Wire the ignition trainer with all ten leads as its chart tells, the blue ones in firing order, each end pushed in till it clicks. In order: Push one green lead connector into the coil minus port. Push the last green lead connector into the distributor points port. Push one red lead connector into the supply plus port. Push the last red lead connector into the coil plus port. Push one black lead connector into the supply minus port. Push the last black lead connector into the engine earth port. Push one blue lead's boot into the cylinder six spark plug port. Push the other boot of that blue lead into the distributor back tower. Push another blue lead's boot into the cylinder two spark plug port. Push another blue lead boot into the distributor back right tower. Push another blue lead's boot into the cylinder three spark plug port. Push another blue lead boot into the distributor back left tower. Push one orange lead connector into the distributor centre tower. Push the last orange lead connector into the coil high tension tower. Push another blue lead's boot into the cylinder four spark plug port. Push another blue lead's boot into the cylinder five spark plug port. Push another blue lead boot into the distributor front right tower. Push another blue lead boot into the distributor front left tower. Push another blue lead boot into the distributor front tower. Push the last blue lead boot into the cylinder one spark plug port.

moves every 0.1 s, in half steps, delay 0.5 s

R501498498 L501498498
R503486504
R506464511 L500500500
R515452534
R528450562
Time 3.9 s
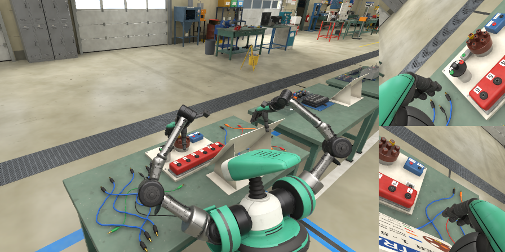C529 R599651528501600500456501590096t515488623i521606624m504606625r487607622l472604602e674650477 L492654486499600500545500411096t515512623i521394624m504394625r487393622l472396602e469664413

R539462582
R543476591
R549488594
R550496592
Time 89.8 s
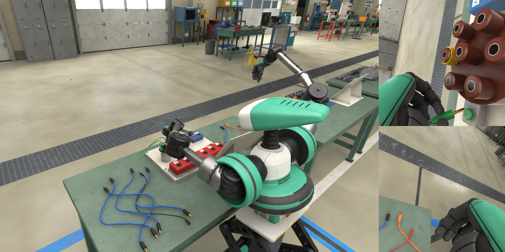C529 R611616617500600500473500596027t515526624i521568626m504568625r488569622l472571609e662607532 L466709572453588499502500400000t517465606i519444608m506455562r490457556l478458551e492647466

L489498495
L489498495
L489500495
L489500495
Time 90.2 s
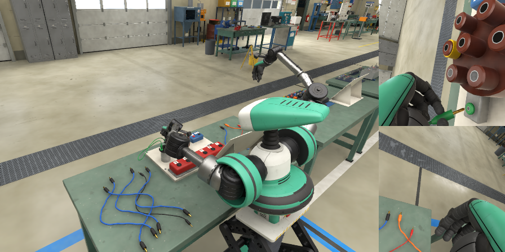C529 R611616617500600500473500596027t515526624i521568626m504568625r488569622l472571609e662607532 L464710571453588499502500400000t517465606i519444608m506455562r490457556l478458551e491647466

L488500497
L488498497
L491498496
L491500496
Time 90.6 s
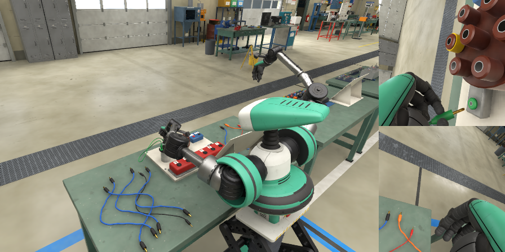C529 R611616617500600500473500596027t515526624i521568626m504568625r488569622l472571609e662607532 L462710570453588499502500400000t517465606i519444608m506455562r490457556l478458551e490647465

L493502497
L495506497
L498510499
L500512500
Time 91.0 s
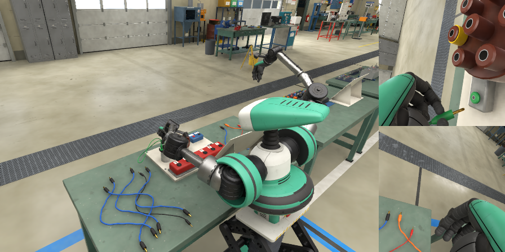C529 R611616617500600500473500596027t515526624i521568626m504568625r488569622l472571609e662607532 L459709569453588499502500400000t517465606i519444608m506455562r490457556l478458551e489647464

L503512499
L501510498
L498510499
L498510499
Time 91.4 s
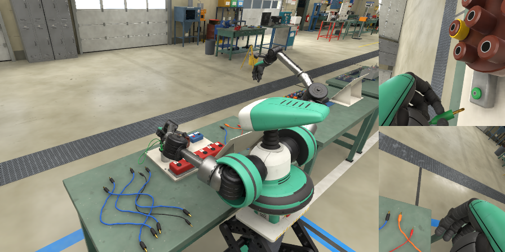C529 R611616617500600500473500596027t515526624i521568626m504568625r488569622l472571609e662607532 L458710569453588499502500400000t517465606i519444608m506455562r490457556l478458551e489648464

L500510500
L500512500
L503510499
L507504499
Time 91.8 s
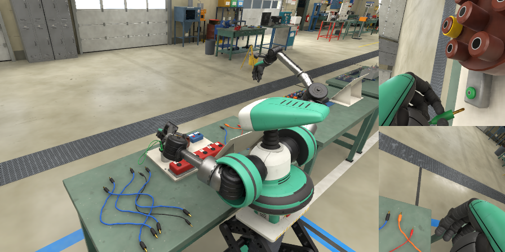C529 R611616617500600500473500596027t515526624i521568626m504568625r488569622l472571609e662607532 L458713569453588499502500400000t517465606i519444608m506455562r490457556l478458551e489650464

L509498500
L509494500
L509494500
L509494500
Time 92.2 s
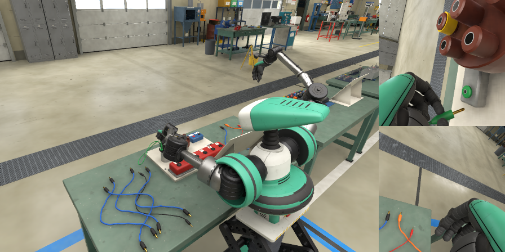C529 R611616617500600500473500596027t515526624i521568626m504568625r488569622l472571609e662607532 L458716569453588499502500400000t517465606i519444608m506455562r490457556l478458551e490651464

L509494500
L509494500
L509496500
L509496500
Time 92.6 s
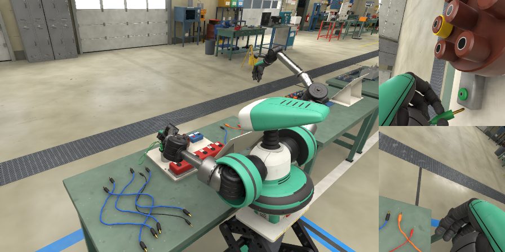C529 R611616617500600500473500596027t515526624i521568626m504568625r488569622l472571609e662607532 L460715569453588499502500400000t517465606i519444608m506455562r490457556l478458551e490650464

L509496500
L509498500
L510498498
L512498499
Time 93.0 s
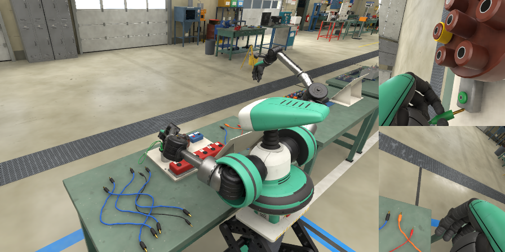C529 R611616617500600500473500596027t515526624i521568626m504568625r488569622l472571609e662607532 L462714569453588499502500400000t517465606i519444608m506455562r490457556l478458551e489649464

Le504490502
L502494501
L496488500
L496490500
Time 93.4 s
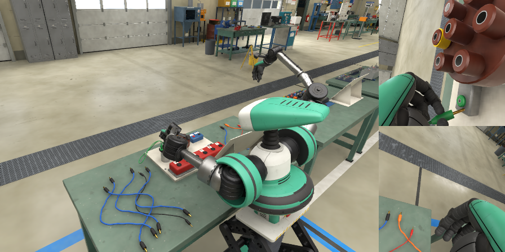C529 R611616617500600500473500596027t515526624i521568626m504568625r488569622l472571609e662607532 L464714569453588499502500400000t517465606i519444608m506455562r490457556l478458551e489649464

L499490502
L505492504
L508494506
L510494507
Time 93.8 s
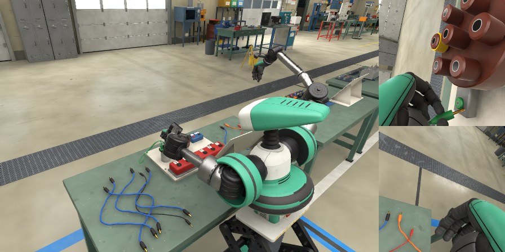C529 R611616617500600500473500596027t515526624i521568626m504568625r488569622l472571609e662607532 L465713569453588499502500400000t517465606i519444608m506455562r490457556l478458551e490647464

L511494505
L508494506
L508494506
L508494506
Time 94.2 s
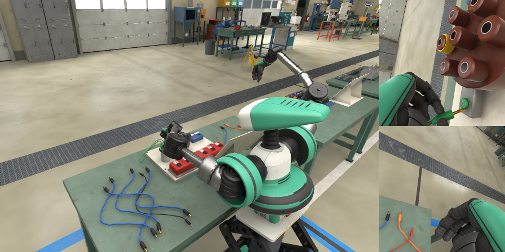C529 R611616617500600500473500596027t515526624i521568626m504568625r488569622l472571609e662607532 L465712570453588499502500400000t517465606i519444608m506455562r490457556l478458551e490647465

L508492506
L506494505
L505496503
hold
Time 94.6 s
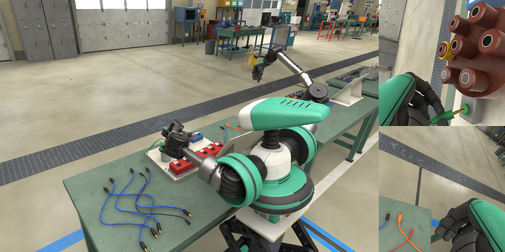C529 R611616617500600500473500596027t515526624i521568626m504568625r488569622l472571609e662607532 L467711571453588499502500400000t517465606i519444608m506455562r490457556l478458551e491647466

hold
hold
L496500498
L493500497
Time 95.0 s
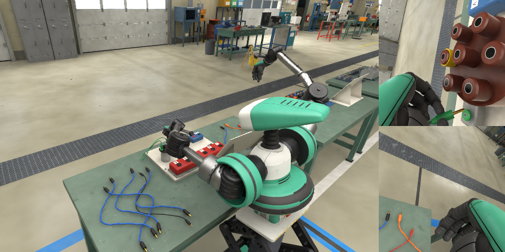C529 R611616617500600500473500596027t515526624i521568626m504568625r488569622l472571609e662607532 L468709572453588499502500400000t517465606i519444608m506455562r490457556l478458551e492646467

L489498495
L488498497
L488500497
L491500496
L489498495
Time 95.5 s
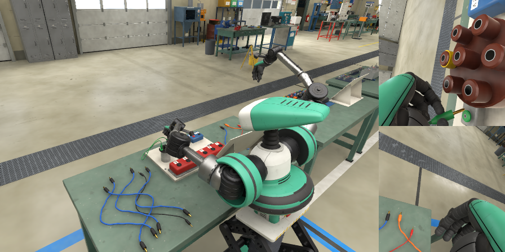C529 R611616617500600500473500596027t515526624i521568626m504568625r488569622l472571609e662607532 L468709572453588499502500400000t517465606i519444608m506455562r490457556l478458551e492646467

L488498497
L488500497
L489500495
L489498495
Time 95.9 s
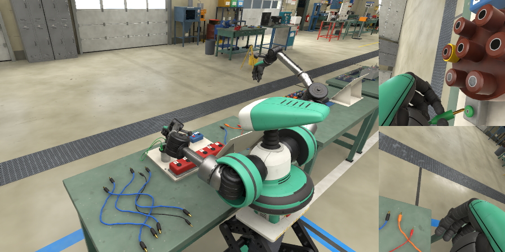C529 R611616617500600500473500596027t515526624i521568626m504568625r488569622l472571609e662607532 L465709571453588499502500400000t517465606i519444608m506455562r490457556l478458551e491647466

L491498496
L490500498
L488500497
L489500495
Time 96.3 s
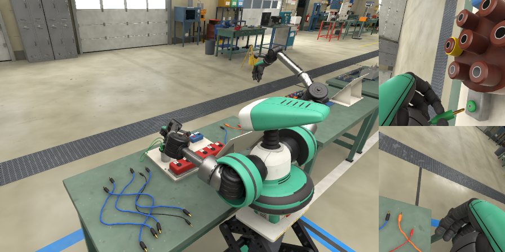C529 R611616617500600500473500596027t515526624i521568626m504568625r488569622l472571609e662607532 L463709571453588499502500400000t517465606i519444608m506455562r490457556l478458551e490647465

L489500495
L489500495
L491500496
L495506497
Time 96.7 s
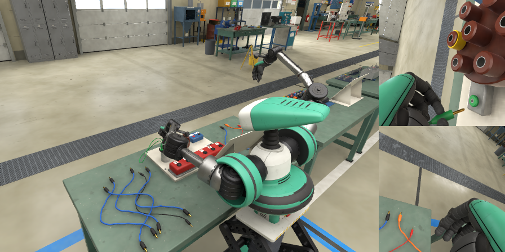C529 R611616617500600500473500596027t515526624i521568626m504568625r488569622l472571609e662607532 L461709570453588499502500400000t517465606i519444608m506455562r490457556l478458551e490647464

L500510500
L502510501
L500510500
L498510499
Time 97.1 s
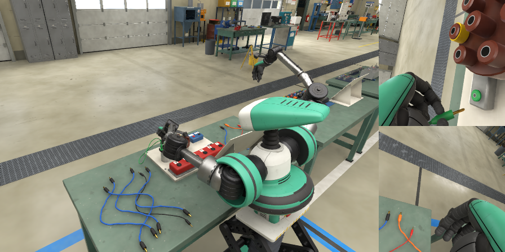C529 R611616617500600500473500596027t515526624i521568626m504568625r488569622l472571609e662607532 L459709569453588499502500400000t517465606i519444608m506455562r490457556l478458551e489648464

L500510500
L500510500
L501512498
L501512498
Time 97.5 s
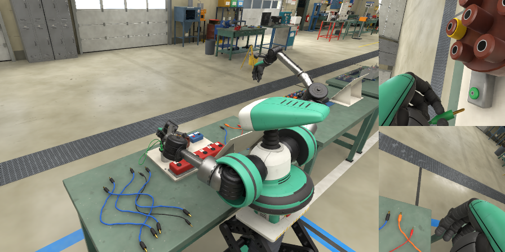C529 R611616617500600500473500596027t515526624i521568626m504568625r488569622l472571609e662607532 L458711569453588499502500400000t517465606i519444608m506455562r490457556l478458551e489649464

L503508499e501498503
L504504500e503494504
L508498502
L509494500
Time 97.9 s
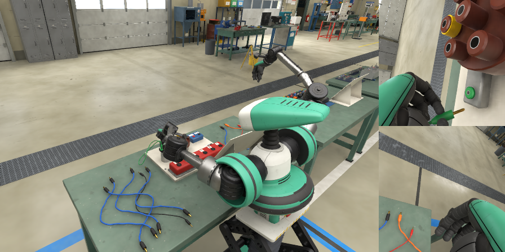C529 R611616617500600500473500596027t515526624i521568626m504568625r488569622l472571609e662607532 L458714569453588499502500400000t517465606i519444608m506455562r490457556l478458551e490650464

L509494500
L509494500
L509494500t501495497i501504498
L509494500
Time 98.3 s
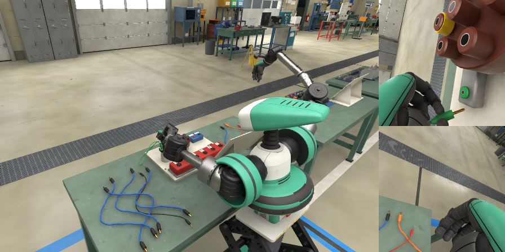C529 R611616617500600500473500596027t515526624i521568626m504568625r488569622l472571609e662607532 L459716569453588499502500400000t517465606i519444608m506455562r490457556l478458551e490650465

L509494500
L510496498
L510498498
L509498500
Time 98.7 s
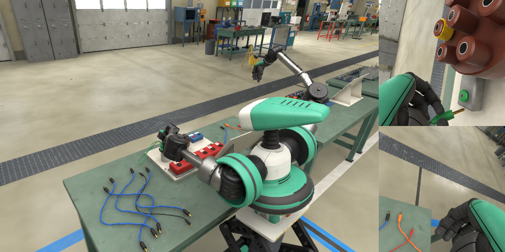C529 R611616617500600500473500596027t515526624i521568626m504568625r488569622l472571609e662607532 L461715569453588499502500400000t517465606i519444608m506455562r490457556l478458551e490649464

L511498501
L511498501
L507498499
L501494498
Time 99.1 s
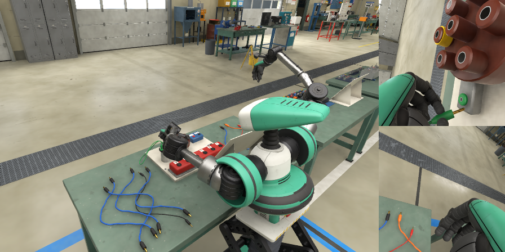C529 R611616617500600500473500596027t515526624i521568626m504568625r488569622l472571609e662607532 L463714569453588499502500400000t518465606i519444608m506455562r490457556l478458551e489648464

L496490498
L496488500
L499490502
L505492504
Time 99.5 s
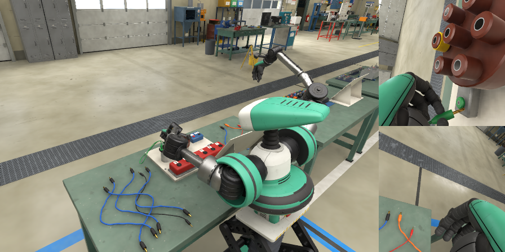C529 R611616617500600500473500596027t515526624i521568626m504568625r488569622l472571609e662607532 L465714569453588499502500400000t518465606i519444608m506455562r490457556l478458551e490648464

L508494506
L508494506
L508494506
L508494506
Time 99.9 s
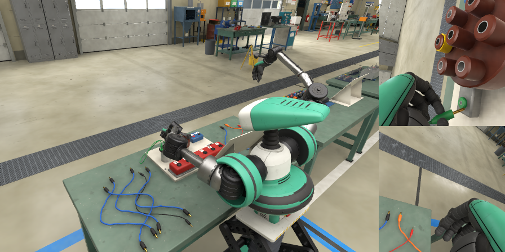C529 R611616617500600500473500596027t515526624i521568626m504568625r488569622l472571609e662607532 L464712569453588499502500400000t518465606i519444608m506455562r490457556l478458551e489647464

L508494506
L508494506
L508492506
L508494506
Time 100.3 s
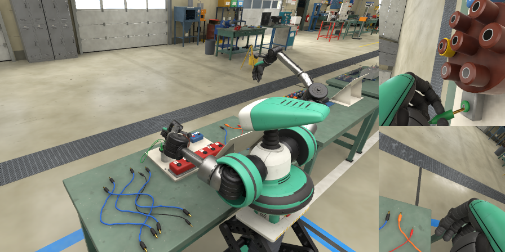C529 R611616617500600500473500596027t515526624i521568626m504568625r488569622l472571609e662607532 L466711570453588499502500400000t518465606i519444608m506455562r490457556l478458551e490647465

L505496503
hold
L500498500
hold
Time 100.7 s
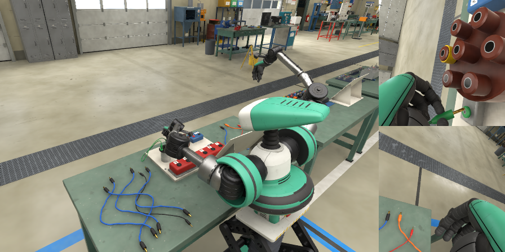C529 R611616617500600500473500596027t515526624i521568626m504568625r488569622l472571609e662607532 L467710572453588499502500400000t518465606i519444608m506455562r490457556l478458551e492647466

hold
L493504501
L482508500
L476510500
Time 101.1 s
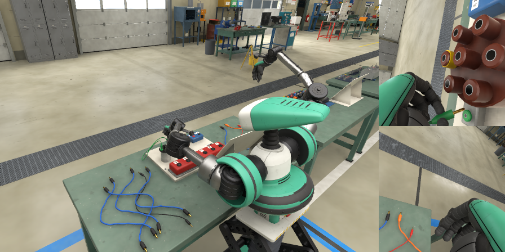C529 R611616617500600500473500596027t515526624i521568626m504568625r488569622l472571609e662607532 L468709572453588499502500400000t518465606i519444608m506455562r490457556l478458551e492646467

L476510500
L485508499
hold
hold
hold
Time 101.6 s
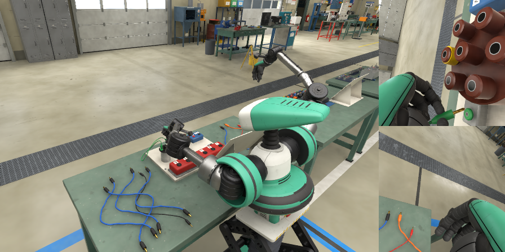C529 R611616617500600500473500596027t515526624i521568626m504568625r488569622l472571609e662607532 L465710572453588499502500400000t518465606i519444608m506455562r490457556l478458551e492648467

hold
hold
L499500497503500499500
L499502497504500500500
L499504497506500501500
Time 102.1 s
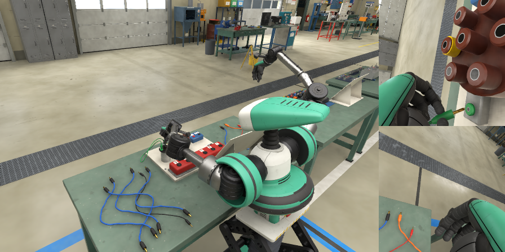C529 R611616617500600500473500596027t515526624i521568626m504568625r488569622l472571609e662607532 L463711572453588499502500400000t518465606i519444608m506455562r490457556l478458551e492649467

L499506497
L499506497
L501506498
L500506500e503496504
L500506500
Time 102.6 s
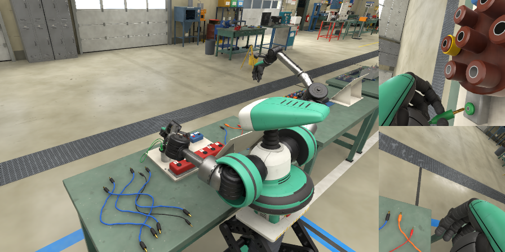C529 R611616617500600500473500596027t515526624i521568626m504568625r488569622l472571609e662607532 L463712572453588502502503400000t518465606i519444608m506455562r490457556l478458551e491649466

L500504500
hold
hold
hold
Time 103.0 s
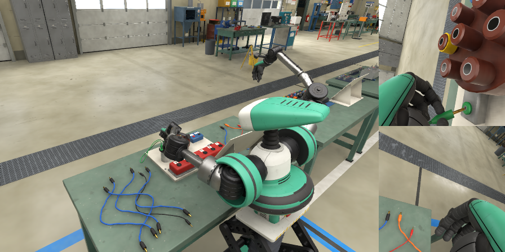C529 R611616617500600500473500596027t515526624i521568626m504568625r488569622l472571609e662607532 L463714572453588502502503400000t518465606i519444608m506455562r490457556l478458551e491649466

hold
Lt500497499
Lm500500501r500500501l500500501
L504498500m500501502
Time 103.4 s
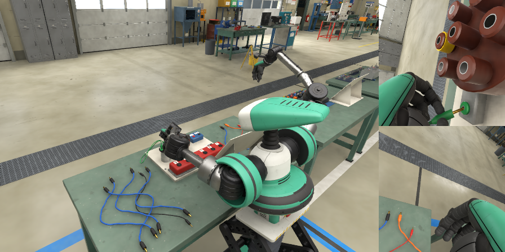C529 R611616617500600500473500596027t515526624i521568626m504568625r488569622l472571609e662607532 L463714572453588502502503400000t518465606i519444608m506455562r490457556l478458551e491649466

L506496501i501503498m500501503r500500502l501501502
L509494500t500497499
L509496500i500503498r500501502
L507498499m500500501l500500501
L509498500
L509498500i501504498
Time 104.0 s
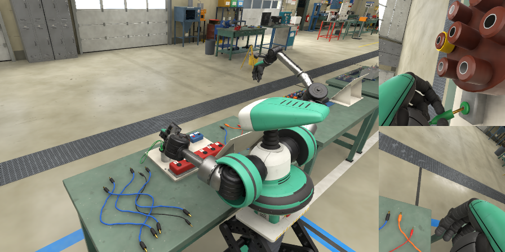C529 R611616617500600500473500596027t515526624i521568626m504568625r488569622l472571609e662607532 L463714572453588502502503400000t518465606i519444608m506455563r490457557l478458551e491649466

L509500500t501496498
L509502500i501505498m500500499r499499499l500500499
L512502499t501495497i501506497m500499498r499499498l500499498
L512502499
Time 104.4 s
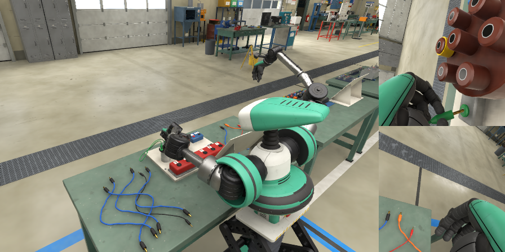C529 R611616617500600500473500596027t515526624i521568626m504568625r488569622l472571609e662607532 L465713572453588502502504400000t517465606i518444608m506456566r490458559l479459553e491648466

L509502500m500499498r500499498
L504504500500500496500t501494498
L503508499500500491500
L500510500500500491500
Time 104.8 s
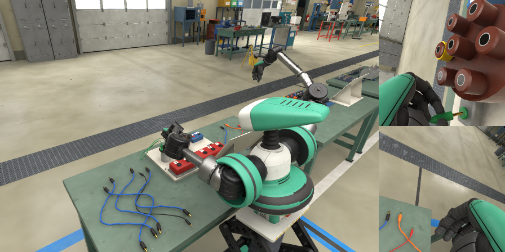C529 R611616617500600500473500596027t515526624i521568626m504568625r488569622l472571609e662607532 L466713572453588502502504400000t517465606i519443609m506456566r490458558l478459553e491648466

L500512500500500491500
L498510499499500493500
L499510497
L501510498
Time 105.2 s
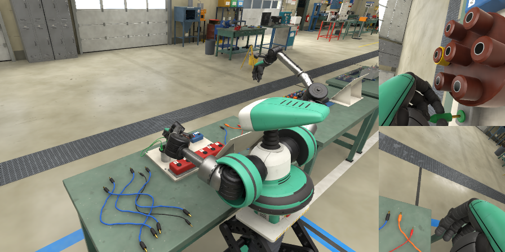C529 R611616617500600500473500596027t515526624i521568626m504568625r488569622l472571609e662607532 L468713572454589502502504400001t517465606i518443608m506455563r490457557l478458551e491648466

hold
hold
hold
hold
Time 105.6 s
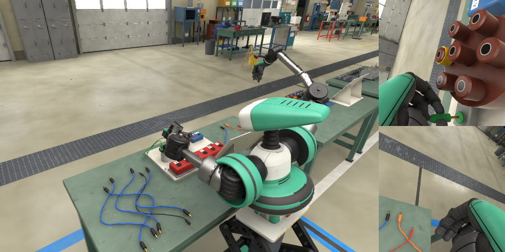C529 R612616617500600500473500596027t515526624i521568626m504568625r488569622l472571609e662607532 L468713572459591503502504400001t516465606i518443608m506455563r490457556l478458551e491649465

hold
hold
hold
L503502499
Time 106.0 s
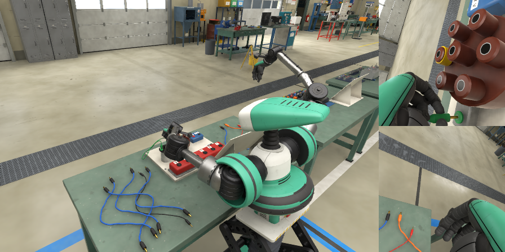C529 R612616617500600500473500596027t515526624i521568626m504568625r488569622l472571609e662607532 L468714572460591503502504400001t516465606i518443608m506455563r490457556l478458551e491649465

L503500499
L503498499
L504498500500498500500
L504500500500494500500
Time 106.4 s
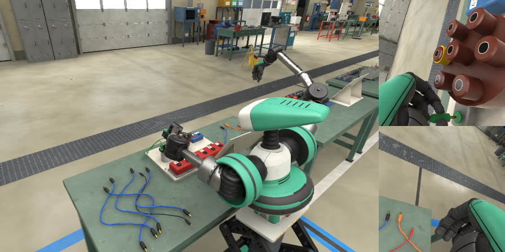C529 R611616617500600500473500596027t515526624i521568626m504568625r488569622l472571609e662607532 L468714572460591502502504400001t516465606i518443609m506455563r490457556l478458551e491649466

L503502499500492500500
L502506501500500500500
L502508501500510500500
L501508498500514500500
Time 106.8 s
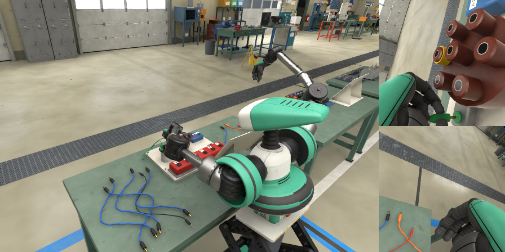C529 R611616617500600500473500596027t515526624i521568626m504568625r488569622l472571609e662607532 L468714572460591502502503400001t516465606i518443609m506455563r490457556l478458551e491649465

L499508497500510500500
L501510498500500500500
L503512499498492499500
L503514499
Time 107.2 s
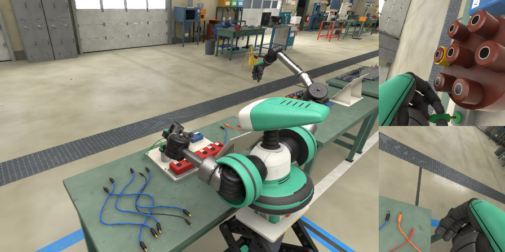C529 R611616617500600500473500596027t515526624i521568626m504568625r488569622l472571609e662607532 L469714572459591502504504400001t516465606i518443609m506455563r490457556l478458551e491650466

L500516500
hold
hold
hold
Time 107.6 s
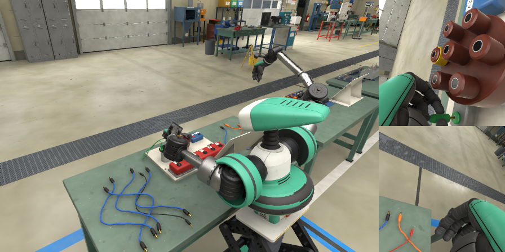C529 R612616617500600500473500596027t515526624i521568626m504568625r488569622l472571609e662607532 L469715572459591504500504400001t516465606i518443609m506455563r490457556l478458551e491650465

hold
hold
L499506497t502492496i502509495
Lt503487494i503513492
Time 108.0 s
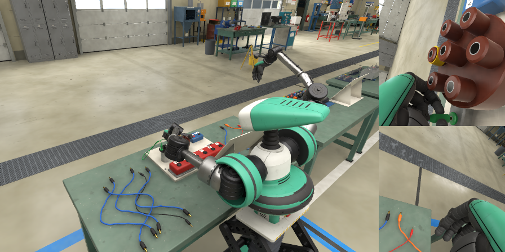C529 R612616617500600500473500596027t515526624i521568626m504568625r488569622l472571609e662607532 L469716572459591502502503400001t516465606i518443609m506455563r490457556l478458551e491651466

Lt503486493i503515491
L498508499500496500500
L498510499t503486492
L499512497498500499500
L499514497498504499500
L499516497498506499500
